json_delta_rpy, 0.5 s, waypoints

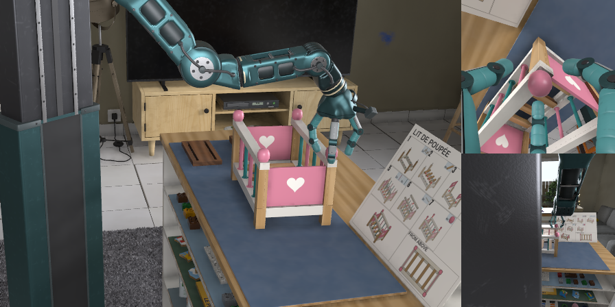R 418 433 205, 0 0 -100, -51 -86 0, 69, tips 0 -43 153, 37 21 153, -37 21 153. Base. Camera 1214 -927 795, -59 72 -36, 76 65 4

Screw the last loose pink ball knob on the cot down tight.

{"arm": {"position": {"x": 16.2, "y": -22.0, "z": 31.3}, "rotation": {"roll": 0.7, "pitch": -0.7, "yaw": 0.0}, "thumb": {"thumb_x": 0.0, "thumb_y": -0.2, "thumb_z": 0.0}, "index": {"index_x": 0.5, "index_y": 0.2, "index_z": 0.0}, "middle": {"middle_x": 0.0, "middle_y": 0.1, "middle_z": 0.3}}, "base": {"forward": 0.1, "left": 0.0, "turn_left": 0.0}}
